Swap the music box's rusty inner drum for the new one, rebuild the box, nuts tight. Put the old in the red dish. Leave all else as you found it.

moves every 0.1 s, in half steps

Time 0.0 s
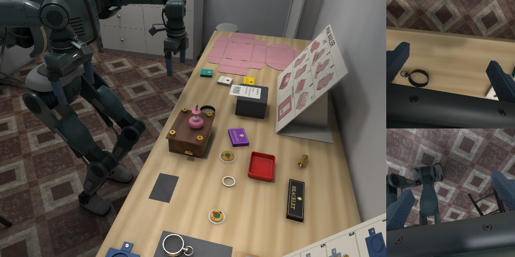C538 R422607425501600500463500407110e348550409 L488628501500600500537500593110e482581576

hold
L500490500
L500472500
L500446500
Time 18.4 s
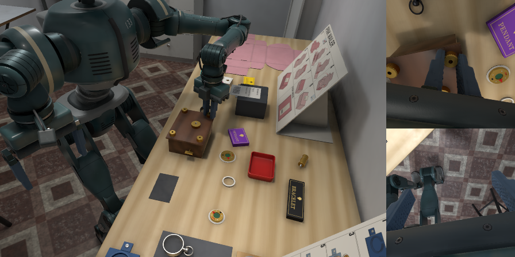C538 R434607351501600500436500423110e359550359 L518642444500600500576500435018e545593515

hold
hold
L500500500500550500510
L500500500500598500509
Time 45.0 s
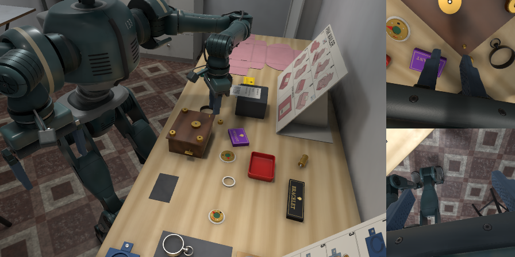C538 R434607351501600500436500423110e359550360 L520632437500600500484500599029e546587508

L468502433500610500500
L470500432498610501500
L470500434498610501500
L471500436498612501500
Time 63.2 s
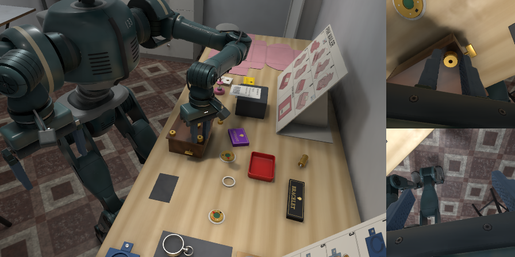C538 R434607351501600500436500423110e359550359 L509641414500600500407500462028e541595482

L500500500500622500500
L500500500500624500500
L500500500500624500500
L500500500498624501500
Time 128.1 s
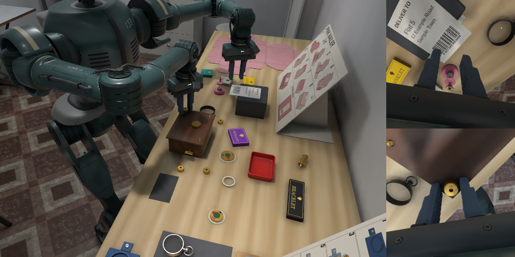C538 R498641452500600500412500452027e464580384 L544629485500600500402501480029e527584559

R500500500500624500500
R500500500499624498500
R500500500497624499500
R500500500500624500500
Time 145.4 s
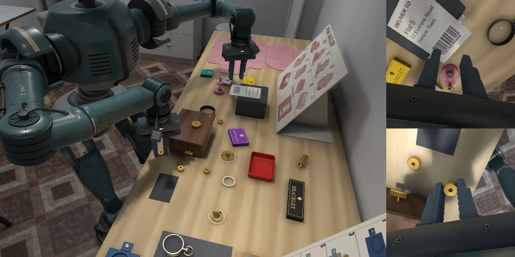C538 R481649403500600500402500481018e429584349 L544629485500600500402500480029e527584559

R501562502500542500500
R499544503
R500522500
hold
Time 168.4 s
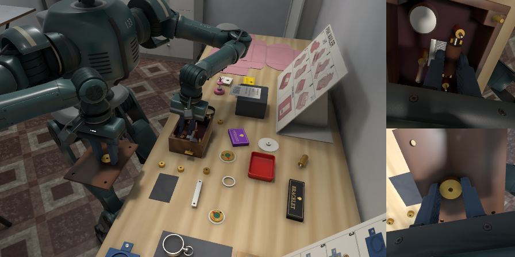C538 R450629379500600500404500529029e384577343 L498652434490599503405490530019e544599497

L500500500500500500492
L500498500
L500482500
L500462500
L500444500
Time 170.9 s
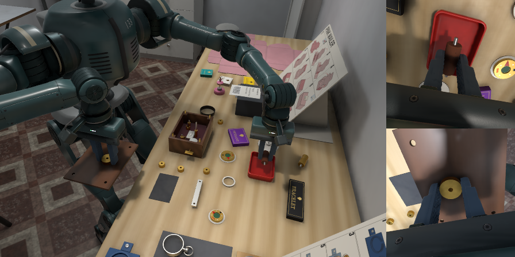C538 R450629379500600500404500529029e384577343 L557649401500600500404500526019e538592474

hold
L500502500
L497510497
L496520495
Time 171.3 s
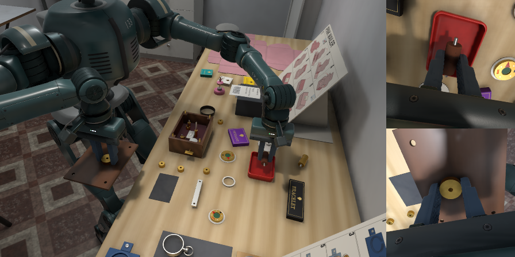C538 R450629379500600500404500529029e384577343 L557649401500600500404500526019e538592474

L496530495
L496536495
L497532499
L497524499
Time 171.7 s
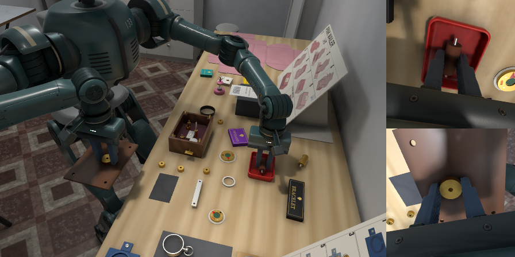C538 R450629379500600500404500529029e384577343 L556657400500600500404500526019e537595473

L500512500
hold
hold
L500502500500500500510
hold
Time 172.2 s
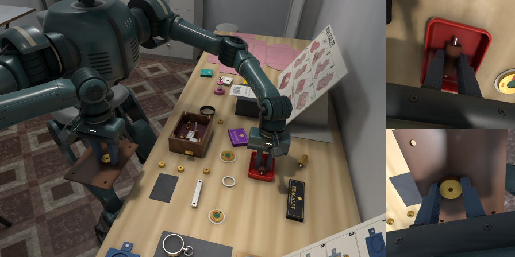C538 R450629379500600500404500529029e384577343 L556657400500600500404500526022e537596473

hold
hold
L500496500
L500488500
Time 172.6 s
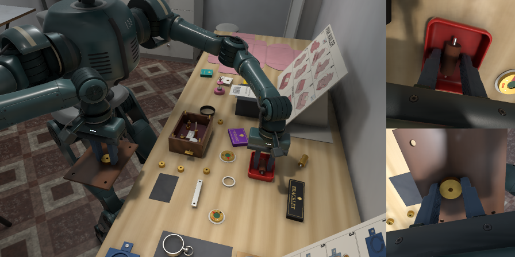C538 R450629379500600500404500529029e384577343 L556658400500600500404500526029e537596473

L500474500
L500460500
L507454502499502498500
L521456506498508494500
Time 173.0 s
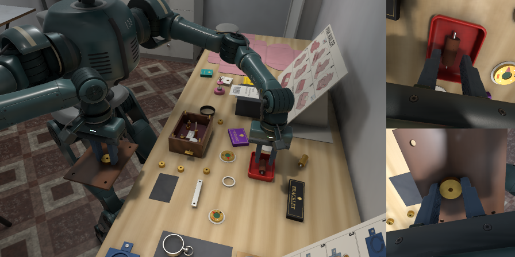C538 R450629379500600500404500529029e384577343 L557650400501600500404501527029e537593473

L544470513497516490500
L571484519496522487500
L588498524493526485500
L595500526493526483500
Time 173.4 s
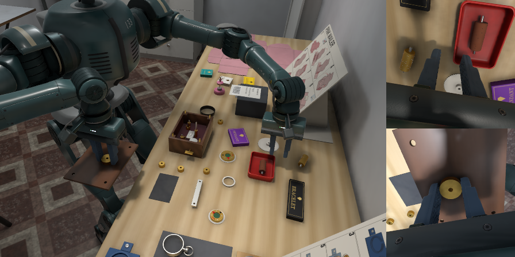C538 R450629379500600500404500529029e384577343 L570646403509600496409510540029e539590477

L592500525493526483500
L585498523491526484500
L564500517491524486500
L541502510492520488500
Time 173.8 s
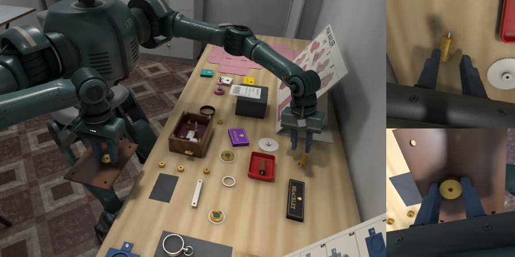C538 R450629379500600500404500529029e384577343 L587646408518598487420522555029e541590482

L520504502495514491500
L509502501
hold
hold
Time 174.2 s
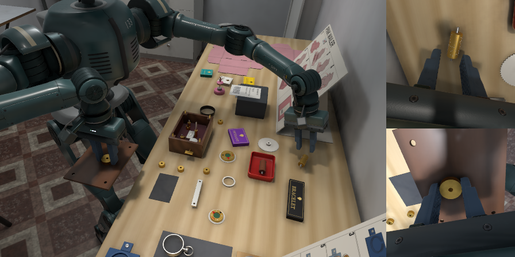C538 R450629379500600500404500529029e384577343 L590647409521597484424526560029e542591484

hold
L499514498500498500500
L501530497500496500500
L503546497500494500500
L505550496500494500500
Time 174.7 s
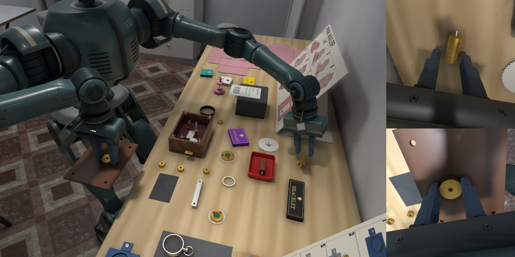C538 R450629379500600500404500529029e384577343 L590652408521597485423526558029e541593482

L505544496500494500500
L505532496500494500500
hold
L500506500
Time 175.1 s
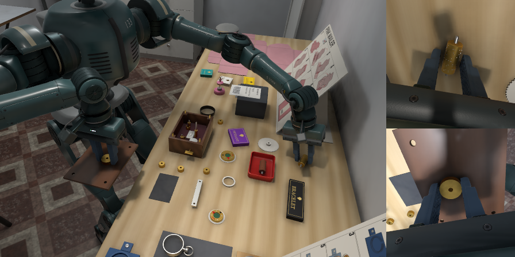C538 R450629379500600500404500529029e384577343 L591658408522597485420526555029e540596479

L500506500500500500492
hold
L502504499500500500492
hold
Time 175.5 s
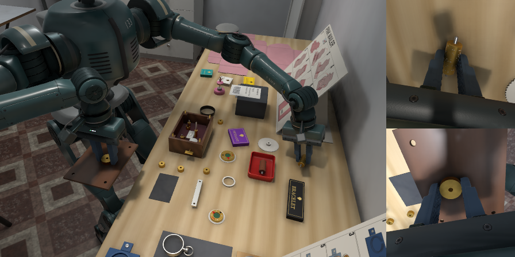C538 R450629379500600500404500529029e384577343 L591659408522597486420526555019e539596479

L500504500500500500492
hold
L500504500500500500492
hold
L500498500
L500488500
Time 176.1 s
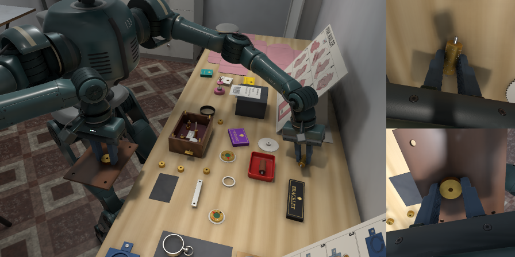C538 R450629379500600500404500529029e384577343 L591659407522597486420526555019e540596479

L496466501501500502500
L490436503501498504500
L471424507502494506500
L440434517505492509500
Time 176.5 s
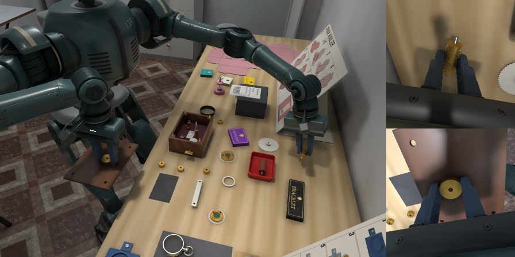C538 R450629379500600500404500529029e384577343 L588648408520597487419524553019e541591482

L414454526507492510500
L398468531507492510500
L393476532506490511500
L390478531506490511500
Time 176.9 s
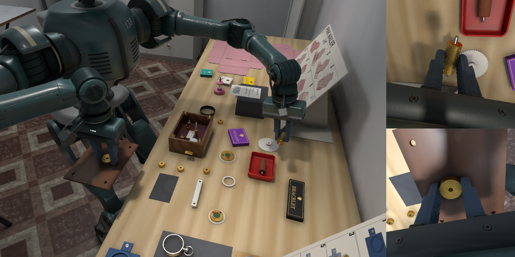C538 R450629379500600500404500529029e384577343 L569640414515599492414517549019e544588492

L390478531506490513500
L390476531506492513500
L390476531506492511500
L390478531506490511500
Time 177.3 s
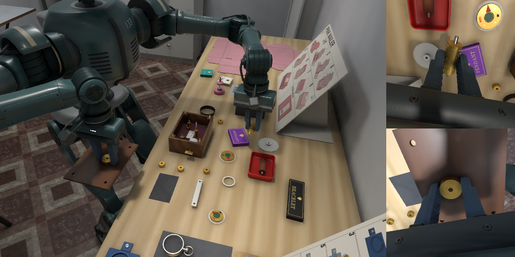C538 R450629379500600500404500529029e384577343 L546635420508600496411509544019e545587498

L390480531506490511500
L388484532506490513500e501492502
L388490532506490513500
L388496530506492511500
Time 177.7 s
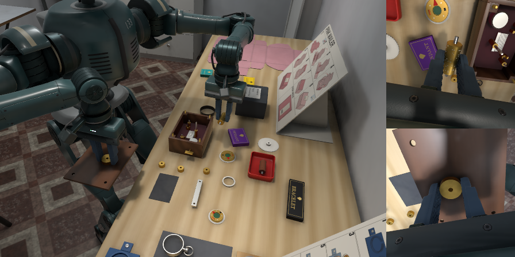C538 R450629379500600500404500529029e384577343 L524631427501600500407501537019e546585499

L388500530504492511500
L390504529504490511500
L407516526504492511500
L436536516503494510500
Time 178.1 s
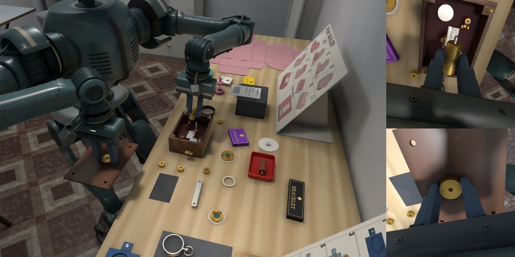C538 R450629379500600500404500529029e384577343 L502632433494600502405494532019e545587496

L465552509502494508500
L485556505
L496548501
L502538499
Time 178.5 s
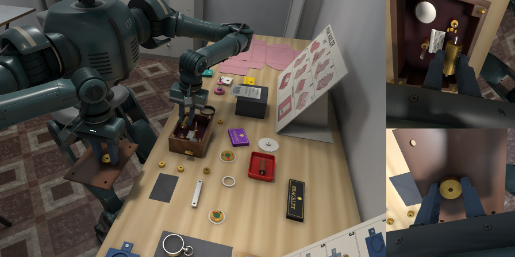C538 R450629379500600500404500529029e384577343 L497643434490599503405490529019e544594496

L502524499
hold
L500502500
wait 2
L500502500
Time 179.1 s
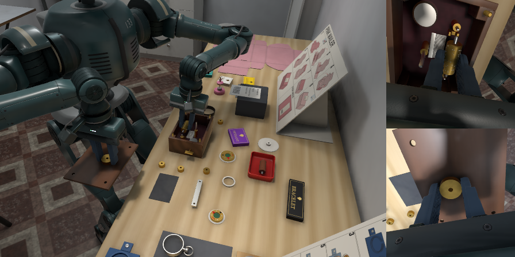C538 R450629379500600500404500529029e384577343 L498646434490600503405490529019e544595496

L501506502
L501508502
L501510502
L500510500
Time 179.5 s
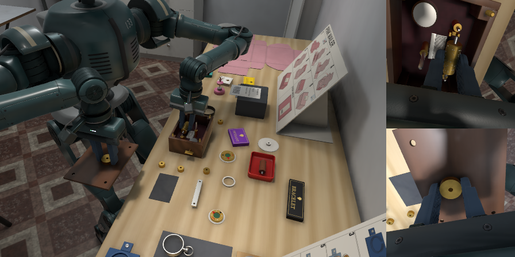C538 R450629379500600500404500529029e384577343 L498648435490600503405490529019e544596497

L500510500
L500510500
L500510500
L500510500
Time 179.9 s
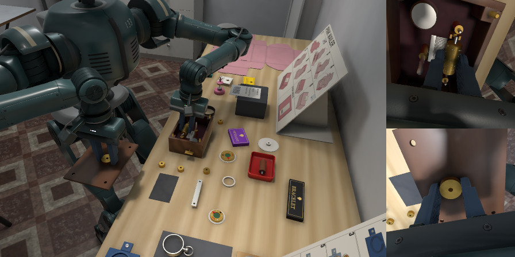C538 R450629379500600500404500529029e384577343 L498650435490600503405490529019e544597497

L500510500
L500510500
L502510499
L500508500
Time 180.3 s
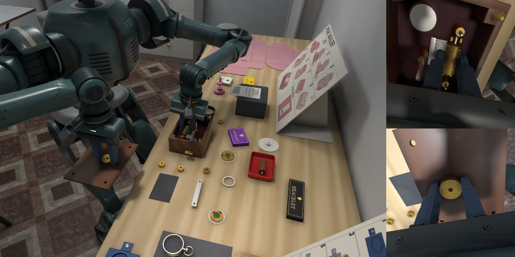C538 R450629379500600500404500529029e384577343 L498652435490600503405490529019e544598497

L500504500
L500500500
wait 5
L500500500500500500510
L500500500500500500506
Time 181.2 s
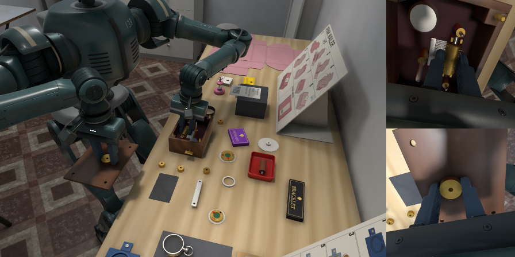C538 R450629379500600500404500529029e384577343 L498652434490600503405490529019e544598497

hold
hold
L500494500
L502478499
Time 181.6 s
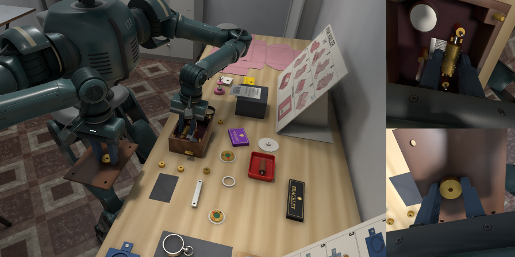C538 R450629379500600500404500529029e384577343 L498652435490599503405490529025e544598497

L504460499
L506442498
L506432492
L507430477499500498500
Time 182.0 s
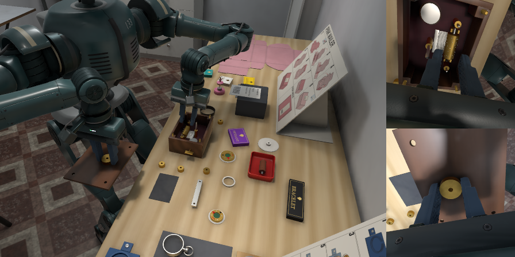C538 R450629379500600500404500529029e384577343 L499639433491600502405490529025e545593496

L507442451501498497500
L510466419499498496500
L512488395499498496500
L515498384499496496500
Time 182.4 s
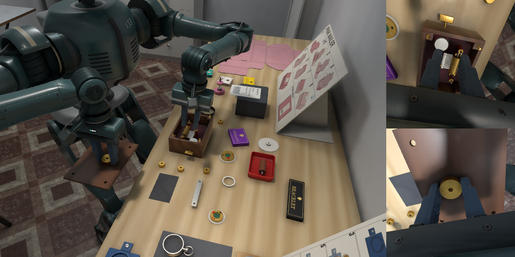C538 R450629379500600499404500529029e384577343 L501633419493600502404492528025e542588483

L514504382498496494500
L515512384
L516526388496498495500
L516544392496496495500
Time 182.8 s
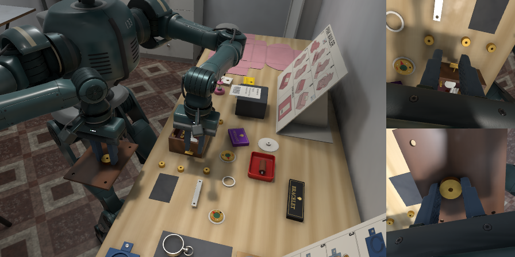C538 R450629379500600499404500529029e384577343 L504636392496600501403496525025e533587465

L515560403496496495500
L513572418498496494500
L509572438498498494500
L505558465496498495500
